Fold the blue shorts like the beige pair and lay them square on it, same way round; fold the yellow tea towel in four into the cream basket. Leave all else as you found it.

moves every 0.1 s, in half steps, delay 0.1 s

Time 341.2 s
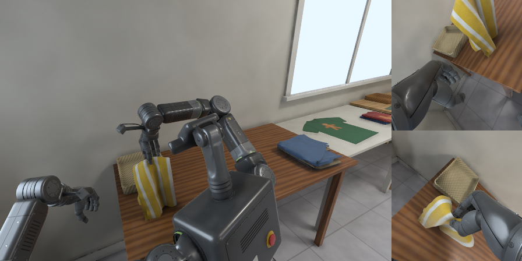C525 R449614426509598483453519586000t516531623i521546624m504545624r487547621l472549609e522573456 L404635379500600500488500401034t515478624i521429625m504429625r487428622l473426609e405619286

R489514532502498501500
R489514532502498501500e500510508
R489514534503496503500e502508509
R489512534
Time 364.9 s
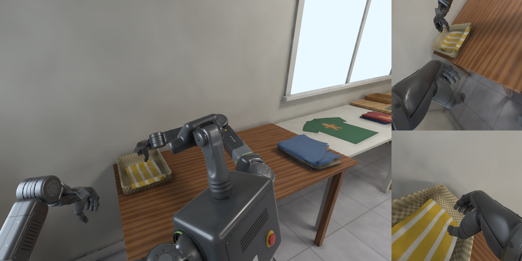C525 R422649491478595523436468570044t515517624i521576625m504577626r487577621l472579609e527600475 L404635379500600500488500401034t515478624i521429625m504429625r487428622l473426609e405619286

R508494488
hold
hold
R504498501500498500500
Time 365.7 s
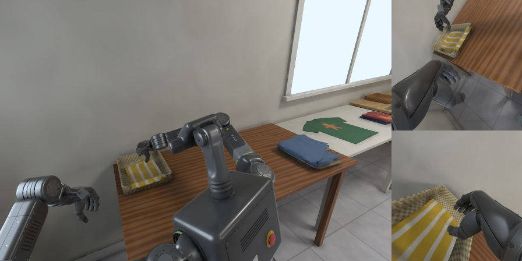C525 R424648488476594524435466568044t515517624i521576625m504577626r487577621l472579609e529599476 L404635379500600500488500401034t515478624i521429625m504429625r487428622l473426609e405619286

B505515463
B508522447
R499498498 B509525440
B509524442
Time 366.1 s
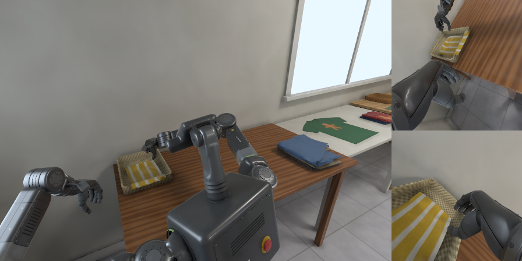C525 R434648497479594527443466575044t515517624i521576625m504577626r487577621l472579609e535599473 L402635391500600500476500403034t515478624i521429625m504429625r487428622l473426609e395619295

B507520452
B505513468
hold
hold
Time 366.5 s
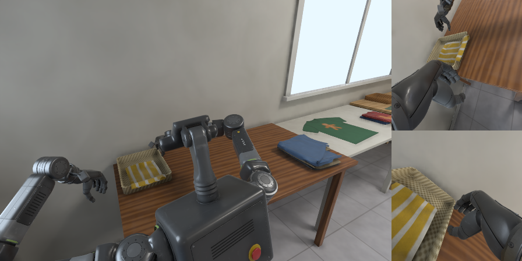C525 R445648504483594529453466581044t515517624i521576625m504577626r487577621l472579609e545599467 L400635403500600500464500407034t515478624i521429625m504429625r487428622l473426609e380619312

hold
hold
hold
hold
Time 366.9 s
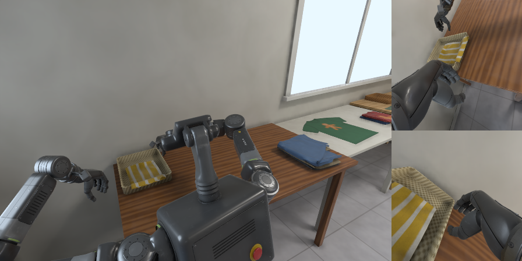C525 R446648504483594529453466581044t515517624i521576625m504577626r487577621l472579609e545599467 L401635403500600500465500406034t515478624i521429625m504429625r487428622l473426609e380619312

hold
hold
R506496491t500497500i500504500m500504500r500504500l500504500 L507498504502498501500t500504500i500496500m500495500r500496500l500495500
R509496482501498502500t500496500 L511500511504496499500t500509500i500491500m500491500r500491500l500492500
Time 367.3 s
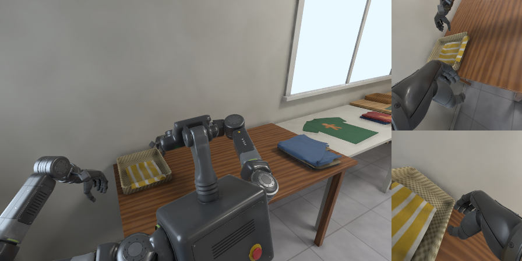C525 R446648504483594529453466581044t515517624i521576625m504577626r487577621l472579609e545599467 L401635403500600500465500406035t515478624i521428625m504429625r487428622l473426609e380619312

R515494469505496504500 L518504519509492498500t500508500l500492500
R519494460507496504500 L524506527513490497500
R522494448507494504500 L528510535516486496500
R524494442507494504500e525492499 L531514538518486496500
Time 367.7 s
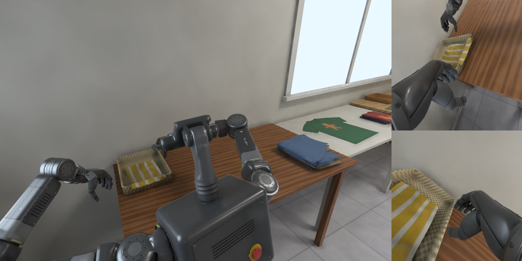C525 R448647498480593532452462579052t515513624i521580625m504580626r487580621l472583609e548599468 L404636408501600507470507405051t515486624i521420625m504420625r487419622l473417609e380620312

R525496440507494506500e523490500 L531516539518484496500
R525496440507494506500 L531518539519484497500
R525498440507494506500 L531518539520484495500
R523498440509492505500 L531522538520484495500
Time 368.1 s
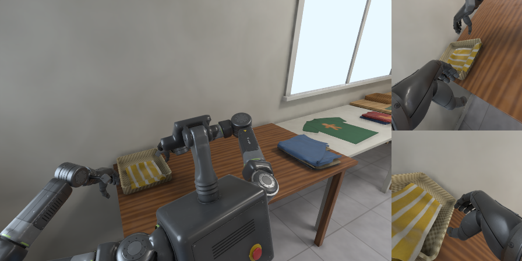C525 R452646487475590536450456575052t515513624i521580625m504580626r487580621l472583609e553598467 L410640416503598519481519404052t515487624i521420625m504420625r487419622l473417609e380621313

R522500442509492505500 L527520536519484497500
R521500439509492506500e506498500 L528522535521484498500
R520506441507494506500e500498500 L528524533523484498500
R520510441507494506500e495502503 L529528531525486501500
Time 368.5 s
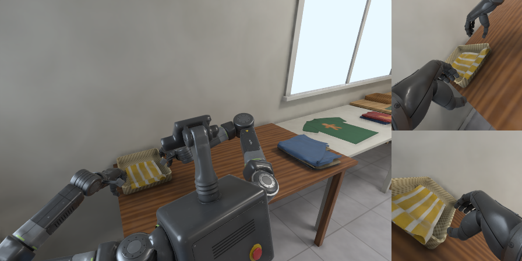C525 R456647475470587540448450569052t515513624i521580625m504580626r487580621l472583609e555598468 L415645424502595533492533406052t515487624i521420625m504420625r487419622l473417609e379623315

R518518443507492506500e488510505 L527530530525486501500
R518524443509492506500 L527530530525486501500e498524524
R515530444509492506500 L525534530523486500500
R515530446509494506500 L523530529523486500500
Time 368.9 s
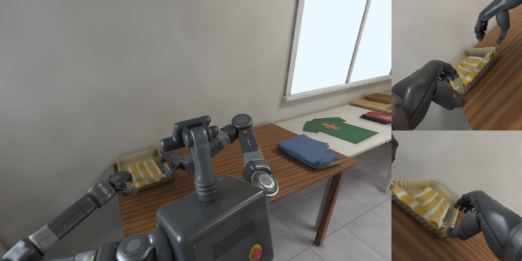C525 R459651464464583543447444564052t515513624i521580625m504580626r487580621l472583609e554600468 L420651431499588547501547412052t515487624i521420625m504420625r487419622l473417609e378628319

R513534452507494506500 L520532524520488501500
R511530459505494504500 L517528521520490501500
R508522469503496503500 L513520514516492502500
R506514477503498503500 L510514509510494501500
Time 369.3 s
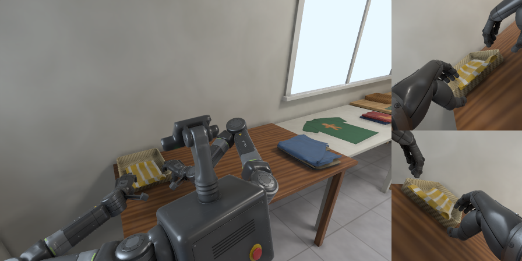C525 R461657456459580545447439559052t515513624i521580625m504580626r487580621l472583609e549605469 L423657436495581559507559419052t515487624i521420625m504420625r487419622l473417609e379636325

R504508486 L507504506
L503500503502498501500
hold
hold
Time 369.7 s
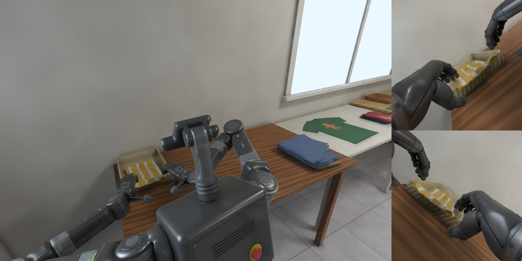C525 R461658453458579546447438558052t515513624i521580625m504580626r487580621l472583609e546607470 L424658437493579561509561422052t515487624i521420625m504420625r487419622l473417609e379640327

hold
R501500502 L502502501
R499504504501500502500 L501504502502500501500
R496508505503500503500 L502508507504500501500
R492510506505500504500 L501510511506500502500
R489510509505500504500 L498510514506500500500
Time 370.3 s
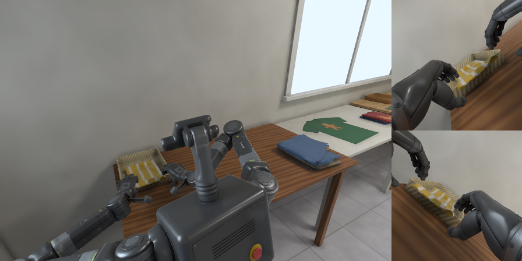C525 R461659454458578546448437558052t515513624i521580625m504580626r487580621l472583609e545608470 L424659438493578562509562422052t515487624i521420625m504420625r487419622l473417609e379641327

R489512511505500505500e491508502 L498512516508500500500
R488512513505500505500 L497510518508500500500
R486510515505500505500 L499512518508500502500
R484510514505500505500 L499510520508500502500
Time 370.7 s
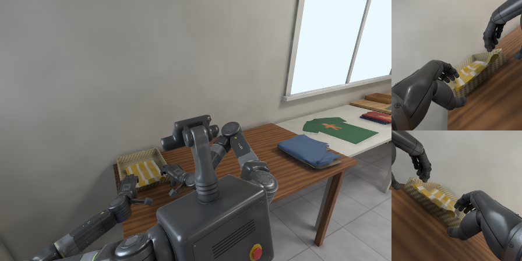C525 R458662456455575549450434555052t515513624i521580625m504580626r487580621l472583609e543610470 L423662441493575566509566425052t515487624i521420625m504420625r487419622l473417609e380645328

R484506514507500506500 L499508520508500502500
R486506515507498506500 L496506522508500500500
R485504517507500506500 L496504522508500500500
R485502519e492504500 L496502524
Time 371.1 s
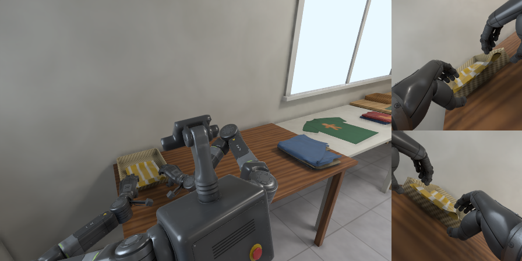C525 R454664460453571552452430553052t515513624i521580625m504580626r487580621l472583609e542613470 L422664445492572569508570429052t515487624i521420625m504420625r487419622l473417609e381648331

R482500520503500503500e490500499 L496500524506500502500e501506519
R482500522503500503500e494500498 L495500526506500502500e503504519
R482500520503500503500e496504499 L495498528e505506520
R485498519503500503500e496504499 L493500525504500501500e505508518
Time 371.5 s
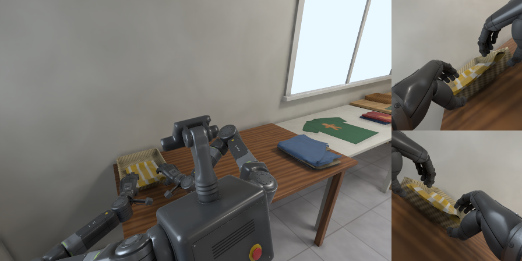C525 R450664464451569554453428551052t515513624i521580625m504580626r487580621l472583609e540614470 L421664451492569572507573432052t515487624i521420625m504420625r487419622l473417609e382650334

R485500517e496504501 L494500523e504508518
R488498515501500502500e494502498 L497498518
R491498510501500502500 L496496514
R496496505 L500496506502500501500
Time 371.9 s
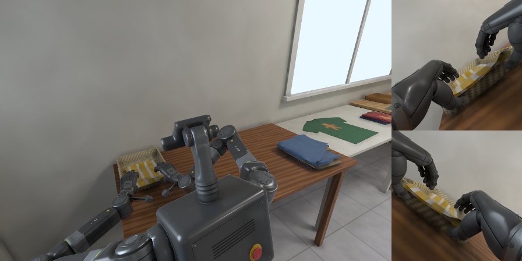C525 R447665468450567555455426550052t515513624i521580625m504580626r487580621l472583609e539614470 L419665455491567573507574433052t515487624i521420625m504420625r487419622l473417609e382651337

hold
hold
hold
R502498499t500504500i500497500m500497500r500498500l500498500 L501498498498500499500t500496500i500503500m500502500r500503500l500502500
R505496497498500499500t500506500i500495500m500494500r500495500l500496500 L501496496t500494500i500505500m500505500r500505500l500504500
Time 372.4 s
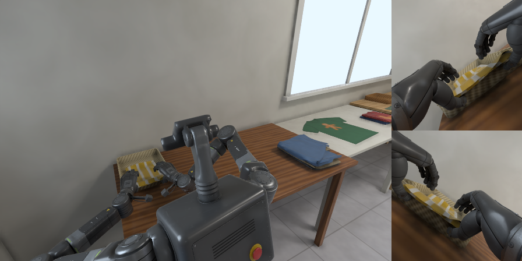C525 R446664468450567555455426549052t515513624i521580625m504580626r487580621l472583609e539614470 L419665456491567574507574434052t515487624i521420625m504420625r487419622l473417609e383652338

R505496495497500497500t500506500i500495500l500496500 L502496494496500499500t500494500i500505500r500505500
Rt500505500i500495500m500494500r500495500l500496500 L504496495t500496500i500505500m500504500r500505500l500504500
R503496497499500498500t500504500i500495500m500494500r500495500l500495500 L503496497496500499500t500496500i500505500m500504500r500505500l500504500
R503496497499500498500t500504500i500495500m500494500r500496500l500495500 L503496497t500497500i500505500m500504500r500505500l500504500
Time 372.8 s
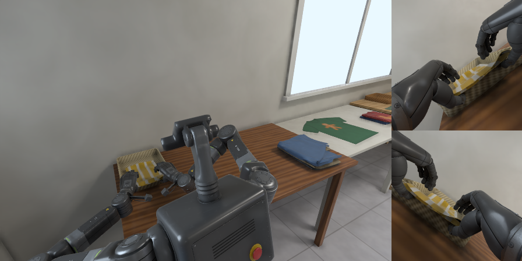C525 R447664468451568554454427550039t515520624i521574625m504574626r487575621l472578609e540614470 L419665456492568572508573432040t515481624i521426625m504425625r487425622l472421609e382651337

R505496495497500497500t500504500i500495500m500494500r500496500l500495500 L501494496498500501500t500496500i500505500m500504500r500505500l500504500
R505496495t500504500i500495500m500494500r500496500l500495500 L502494494496500501500t500496500i500505500m500504500r500505500l500504500
R505496495496500499500t500504500i500495500m500494500r500496500l500495500 L502494494t500496500i500505500m500504500r500505500l500504500
R503494497t500505500i500495500m500494500r500496500l500495500 L504494495496500499500t500496500i500505500m500504500r500505500l500505500
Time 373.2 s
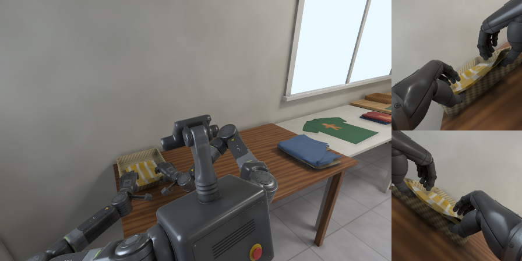C525 R447664467452570553453429552027t515524624i521568625m504566626r487570621l472571609e540613470 L419664455492570571508571430030t515476624i521432625m504430625r487431622l472427609e382649337

R503494497499500498500t500505500i500495500m500494500r500496500l500495500 Lt500496500i500505500m500504500r500505500l500505500
R505494497499500498500t500505500i500495500m500494500r500496500l500494500 L501494496496500499500t500496500i500505500m499504500r500505500l500505500
R505494497497500497500t500505500i500495500m500494500r500496500l500494500 L501494496t500496500i500505500m499504500r500505500l500506500
R504492499t500505500i500495500m500494500r500496500l501494500 L501490496496500501500t499496500i500505500m500504500r500505500l500506500
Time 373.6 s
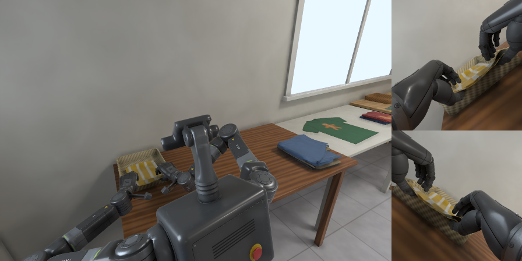C525 R448663467453571552452430553014t515530625i521561625m504558626r487564621l472565609e541612470 L419664454492572569508570429020t516472624i521438625m504435625r487438622l472433610e381648337

R502490499497500497500t500505500i500495500m500494500r500496500l501494500 L503492497t499496500i500505500m500504500r500505500l500506500
R502490499t500505500i500494500m500494499r500496500l500494500 L501490498498500501500t500495500i500505500m500504500r500505500l500506500
R502490499499500498500t499500500i500494500m500494500r500496500l500494500 L501492498496500499500t500495500i500506500m500504500r500506500l500506500
R504492499499500498500i500494499r500496500l500494500 L501490498t500495500i500506500m500504500r500506500l500506500
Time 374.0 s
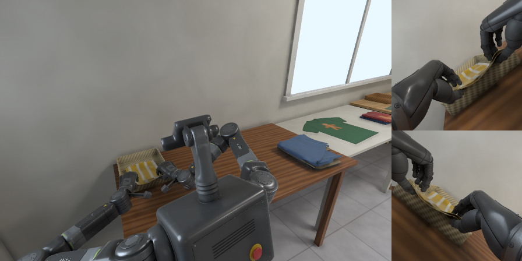C525 R448662466454573550451432554002t516535625i521555626m504551626r487559621l472557609e542611470 L419663454492573568508568427010t515467625i521445626m504440625r487444622l472441610e381646337

Ri500493498m500497499r500496500l500494500 L502492499498500499500t500501500i500506499m500505500r500506500l501506500
Rt501519494i499491496m501495497r500492500 Li500506498m500505500r500505500l501506500
Rt504535484i498484492m501492494r500491500 L502498499m500505500
Rt506545474i497478488m501488492 Li500503499m500505500
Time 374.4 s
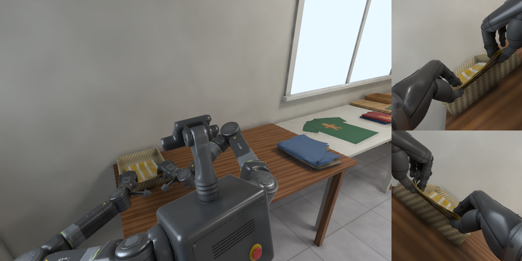C525 R448661466455574550450433555000t515535625i521550625m504547626r487553622l472550610e542610470 L419661454493574567508567426004t515467625i521450625m504446625r487452622l472448610e380645337

Rt506543475 Lm500505500
Lt500490497i499503499m500501499
Lt502473490i498512495m501505497
R502498499i497476487m501486492 Lt505459480i497520490m501509495
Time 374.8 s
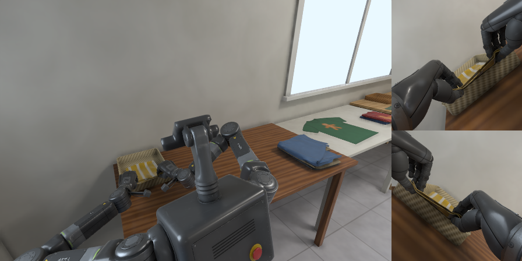C525 R448661466455574550450433555000t515540624i522551625m505549626r487547621l472549610e542610470 L419662453493574567508567426000t515467625i521451625m504451625r487453622l473451610e380645337

Lt506457476i498524487m501511494
Lt506457475
Li497526486m501510494
Ri497475487 Lt505458475
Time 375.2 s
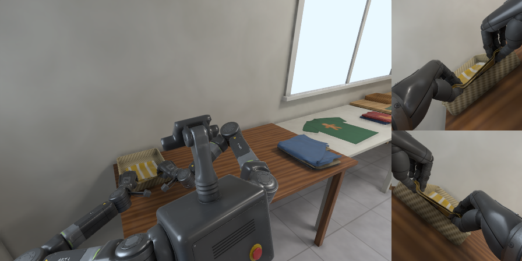C525 R448661466455574550450433555000t515540624i521551625m503548625r487547621l472549610e542610470 L419662453493574567508567426000t516462624i522450626m505453624r487453622l473451610e380645337

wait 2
Rt506540476
R502496501 L502496501
R501490502 L499490502
R500482506e505482497 L498480506
R499470512 L495468509
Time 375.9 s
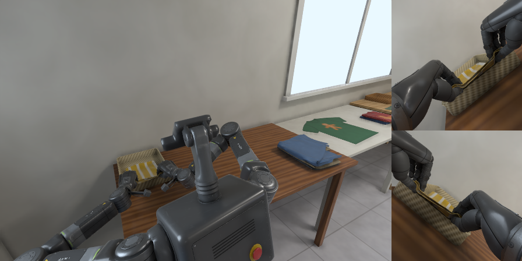C525 R448661466455574550450433555000t515540624i522551626m503548625r487547621l472549610e542610470 L419661454493574566508567426000t516462624i521450626m505453624r487453622l473451610e380645338

R495462517 L494460515
R494458521 L491458518
R493458527 L487458524
R490458528e516476496 L487458525
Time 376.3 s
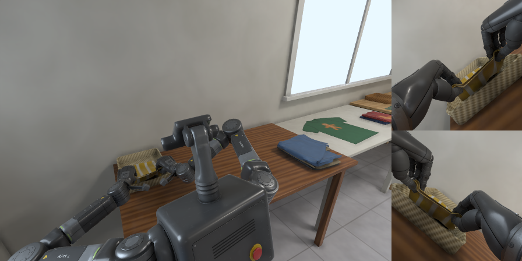C525 R447655469455574550450433555000t515541623i522551626m503548625r487547621l472549610e545605469 L418655456493574566508567426000t516462624i521450626m505453624r487453622l473451610e380641340

R490460530e514476495 L486458527
R489460532e512478495 L486460529e499472525
R489460534e512484495 L485460533e501470527
R488460536e511486497 L484462535
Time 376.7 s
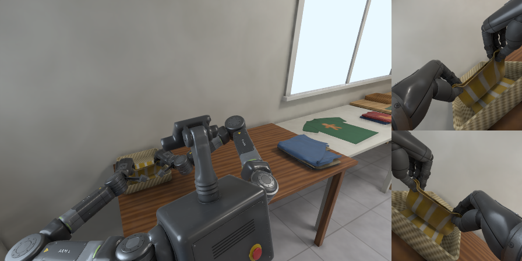C525 R445648475455574549450433555000t515541623i522551626m503548625r487547621l472549610e547601468 L415648462493574566508567426000t516462624i521450626m505453624r487453622l473451610e380637344

R488466536e505486495 L484466535
R486468538 L482470536
R486470536 L482472535
R490480528 L486482527
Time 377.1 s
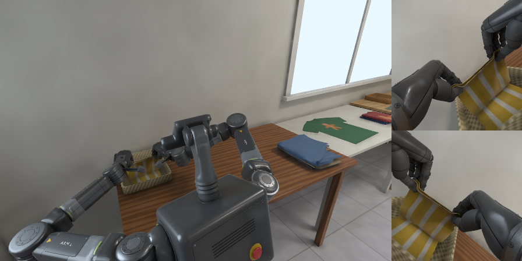C525 R441641482455574550450433555000t515541623i522551626m503548625r487547621l472549610e548598467 L412641469493574567508567426000t516462624i521450626m505453624r487453622l473451610e380631350

R492484521 L490486520
R497490512 L495490509
hold
hold
